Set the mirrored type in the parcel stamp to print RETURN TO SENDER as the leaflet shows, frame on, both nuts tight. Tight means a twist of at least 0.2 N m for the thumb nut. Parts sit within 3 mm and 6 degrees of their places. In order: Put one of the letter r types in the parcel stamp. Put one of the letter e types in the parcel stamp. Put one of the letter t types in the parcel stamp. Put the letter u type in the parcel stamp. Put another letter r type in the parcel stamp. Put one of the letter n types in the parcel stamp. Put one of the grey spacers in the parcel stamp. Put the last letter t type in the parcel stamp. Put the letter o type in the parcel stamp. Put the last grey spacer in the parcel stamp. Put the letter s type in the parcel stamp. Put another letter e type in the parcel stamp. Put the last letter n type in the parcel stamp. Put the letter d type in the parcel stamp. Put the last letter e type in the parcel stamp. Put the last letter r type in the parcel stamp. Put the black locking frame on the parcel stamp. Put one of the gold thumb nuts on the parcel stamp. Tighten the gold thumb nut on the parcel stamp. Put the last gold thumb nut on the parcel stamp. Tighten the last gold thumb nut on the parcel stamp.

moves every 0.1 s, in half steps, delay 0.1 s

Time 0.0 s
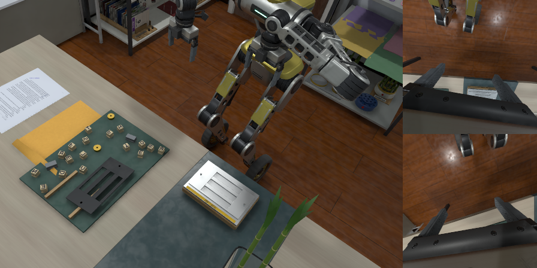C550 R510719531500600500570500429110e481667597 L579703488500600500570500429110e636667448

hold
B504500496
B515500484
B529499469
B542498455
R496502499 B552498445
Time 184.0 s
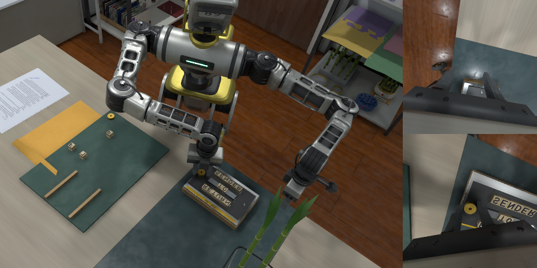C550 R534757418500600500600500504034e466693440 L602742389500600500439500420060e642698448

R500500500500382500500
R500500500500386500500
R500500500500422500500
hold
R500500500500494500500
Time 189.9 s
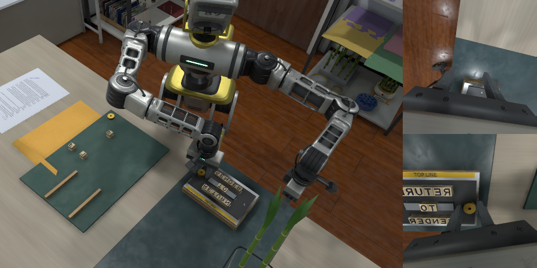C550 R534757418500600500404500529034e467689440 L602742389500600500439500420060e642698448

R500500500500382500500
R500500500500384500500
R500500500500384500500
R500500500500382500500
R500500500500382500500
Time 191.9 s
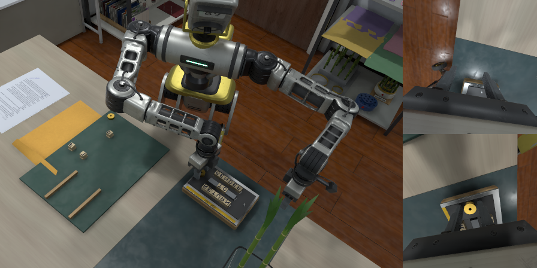C550 R534757418500600500557500582034e466693440 L602742389500600500439500420060e642698448

hold
hold
R500500500500500500486
hold
hold
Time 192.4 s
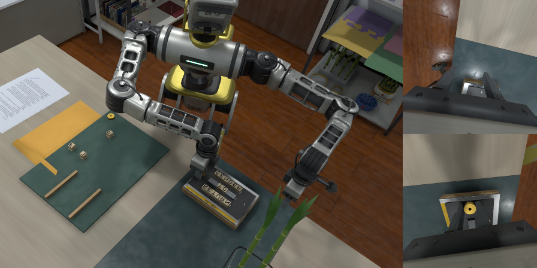C550 R534757418500600500549500587026e466694440 L602742389500600500439500420060e642698448

hold
R500500500500512500500
R500500500500554500500
R500500500500596500500
R500500500500614500500
R500500500500616500500
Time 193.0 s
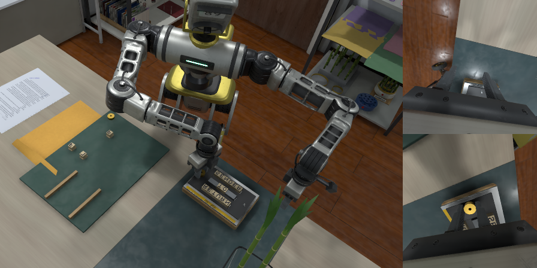C550 R534757418500600500578500562026e466693440 L602742389500600500439500420060e642698448

R498500500500618500500
R498500500500618500500
R498500500500618500500
R498500500500618500500e500494500
R498500500500618500500
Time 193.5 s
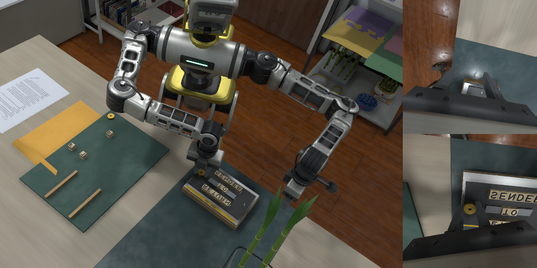C550 R535757418500600500591500458026e466693440 L602742389500600500439500420060e642698448

R498500500500618500500
R496500499500618500500
R496500499500616500500
R496500499500616500500e500492500
R500500500500618500500
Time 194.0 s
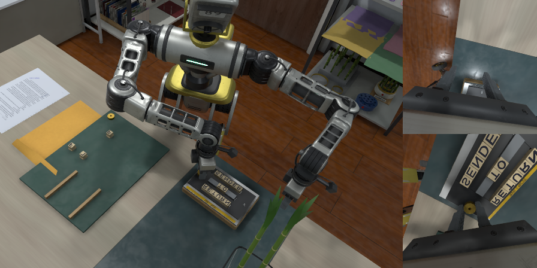C550 R534757417500600500504500400025e466692440 L602742389500600500439500420060e642697448

R500500500500618500500
R500500500500618500500
R500500500500618500500
R500500500500618500500
R500500500500618500500
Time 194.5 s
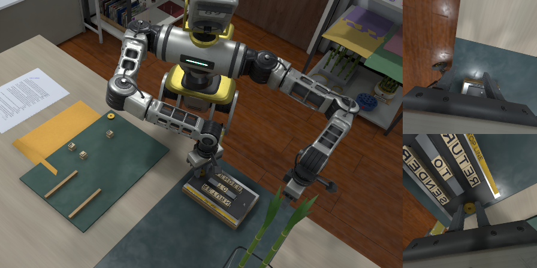C550 R534758418500600500412500452024e467691440 L602742389500600500439500420060e643697448

R498500500500618500500e502490500
R498500498500618500500
R498500498500618500500
R498500500500618500500
R498500500500616500500
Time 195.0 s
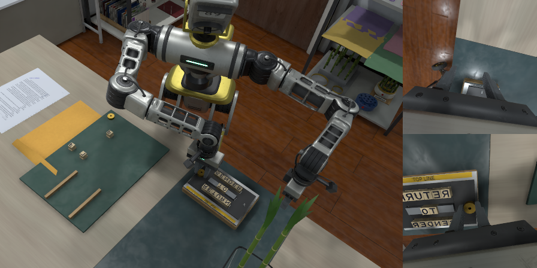C550 R535758418500600500418500557024e467689440 L602742389500600500439500420060e643698448

R496500499500616500500
R496500499500606500500
R496500499500564500500
R496500499500522502500
hold
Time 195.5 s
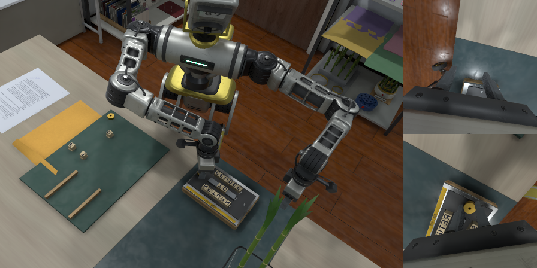C550 R535758417501600500497500600024e467688440 L602742389500600500439500420060e642698448

hold
R500500500500500500500
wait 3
R500500500500500500515
R500500500500500500510
hold
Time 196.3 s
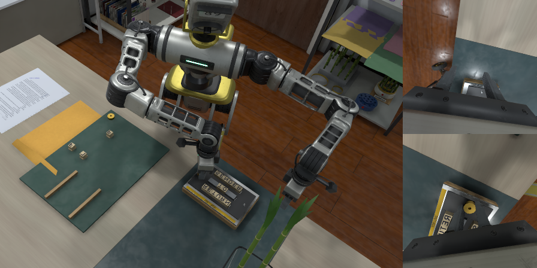C550 R535758417500600500499500600039e467688440 L602742389500600500439500420060e642698448

hold
R500500500500494500500
R498500500500454500500
R496500501500410500500
R498500502500388500500
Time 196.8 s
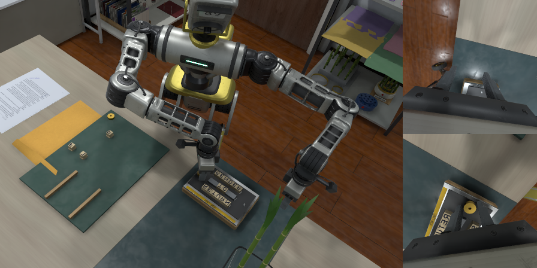C550 R534758417500600500485500599034e467688440 L602742389500600500439500420060e642698448

R500500500500382500500
R500500500500382500500
R500500500500382500500
R500500500500382500500
R500500500498384500500
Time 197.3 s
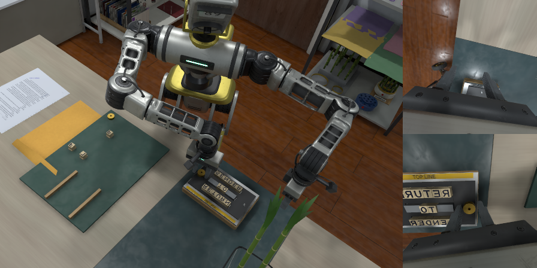C550 R534758418500600500405500533034e467690440 L602742389500600500439500420060e642698448

R502500500498384500500
R500500500500382500500
R500500500500382500500
R500500500500382500500
R500500500500382500500
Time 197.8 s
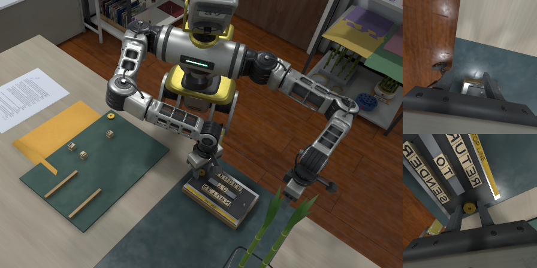C550 R534758418500600500428500430034e466691440 L602742389500600500439500420060e642698448

R500500500500384500500
R500500500500384500500
R500500500500382500500
R500500500500382500500
R500500500500382500500
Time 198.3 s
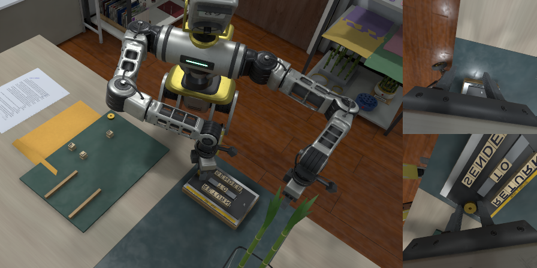C550 R534758418500600500530500405034e466692440 L602742389500600500439500420060e642698448

R500500500500382500500
R500500500500384500500
R500500500500384500500
R500500500500382500500
R500500500500382500500
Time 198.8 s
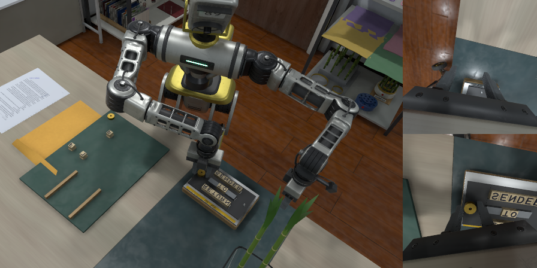C550 R534758418500600500599500484034e466693440 L602742389500600500439500420060e642698448

R500500500500382500500
R500500500500384500500
R498500500500388500500
R498500500500426500500
R500500500
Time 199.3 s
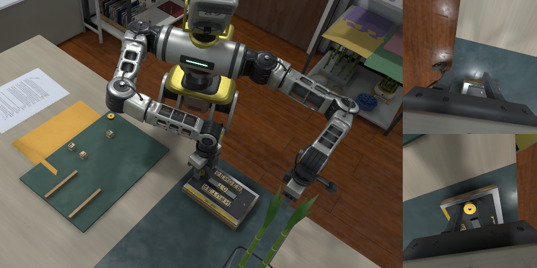C550 R534758418500600500559500581034e466694440 L602742389500600500439500420060e642698448

hold
R502500500500500500500
hold
R500500500500500500486
hold
hold
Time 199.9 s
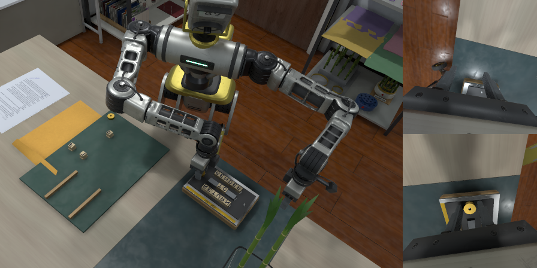C550 R534757418500600500549500587026e466694440 L602742389500600500439500420060e642698448

hold
R500500500500506500500
R500500500500544500500
R500500500500590500500
R500500500500612500500
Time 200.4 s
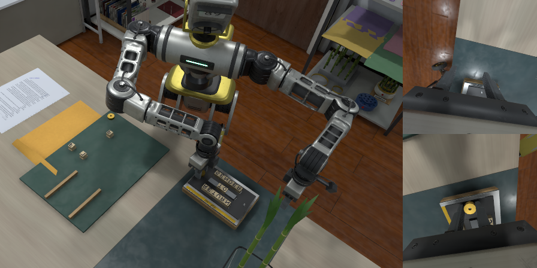C550 R534758418500600500568500574026e466694440 L602742389500600500439500420060e642698448

R500500500500616500500
R498500500500618500500
R498500500500618500500
R498500500500618500500
R498500500502618500500e502492500
